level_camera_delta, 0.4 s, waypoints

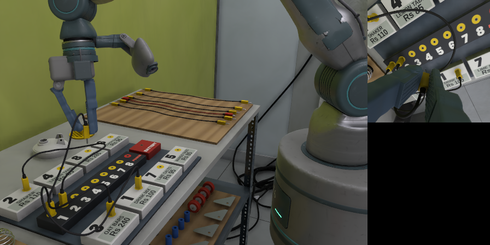R -196 263 646, 8 97 -23, 94 0 33, 11. Base. Camera 1283, 0 36 93, 100 0 0

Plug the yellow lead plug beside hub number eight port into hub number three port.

R480547451499486501489 B500500500
